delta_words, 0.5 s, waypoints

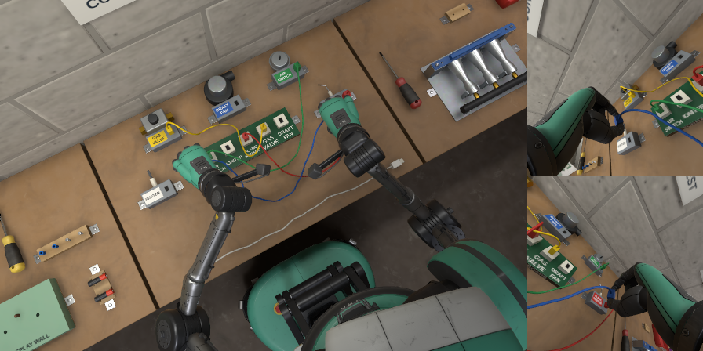R 166 911 345, 15 93 34, -47 -23 85, 3, tips 14 35 124, 17 62 126, 7 45 62, -10 43 56, -22 42 51. L -170 912 218, -35 93 4, 49 22 -84, 5, tips 15 -31 125, 16 -59 126, 7 -45 63, -10 -43 56, -22 -41 51. Base. Camera 1070, 0 98 21, 100 0 0

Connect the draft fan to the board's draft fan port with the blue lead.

R left 46 down 5 away 25 tipnear 11 ccw 4 tipleft 18 close 3t503516494i501484494m500500500r500500501l500500500 L right 33 down 6 away 102 tipaway 10 cw 5 tipright 18 close 5t502483494i503518493m500500500r500500500l500499499 B500500500
